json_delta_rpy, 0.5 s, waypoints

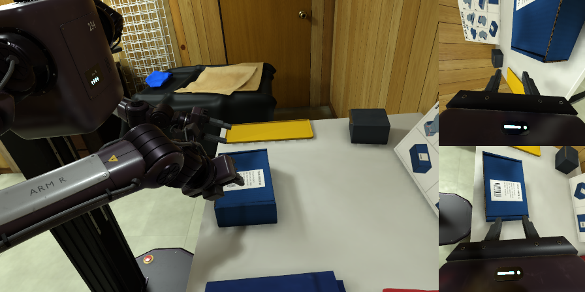R 411 -142 965, 31 57 -76, 93 -1 37, 45. L 383 160 922, 91 -1 -40, -40 1 -91, 45. Base. Camera 486 -655 1405, -13 83 -54, 99 6 -15

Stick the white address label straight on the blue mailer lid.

{"done": true}
